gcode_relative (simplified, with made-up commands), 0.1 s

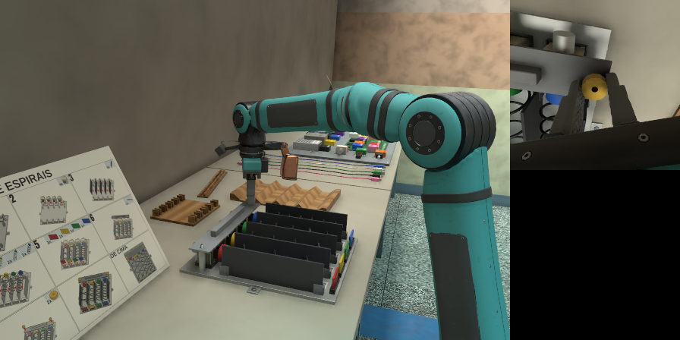R 545 -511 930, 0 0 -100, 18 -98 0, 26. Base. Camera 383 656 1348, 12 -95 -27, -99 -13 2

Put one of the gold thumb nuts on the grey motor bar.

G91 G1 X0.0 Y0.4 Z0.0 A0.0 B0.0 C-11.1 S15.7
